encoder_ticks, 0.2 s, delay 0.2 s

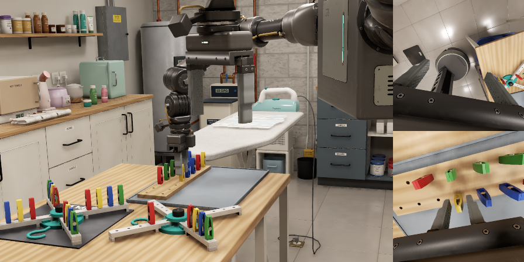R joints 89 56 -124 84 -56 3 -40, 492 -499 57, 0 0 -100, -36 -93 0, 31. L joints 137 48 -120 136 -73 25 -150, 383 311 355, 0 0 -100, 60 -80 0, 110. Torso joints 839. Base. Camera 400 1124 469, 2 -98 -17, -100 -2 -3
3061,2680,641,3005,1416,2079,1597,31,3603,2592,680,3594,1221,2336,347,110,839,0,0,2048

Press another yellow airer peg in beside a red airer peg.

3052,2678,641,3000,1424,2076,1595,31,3603,2592,680,3594,1221,2336,347,110,839,0,0,2048
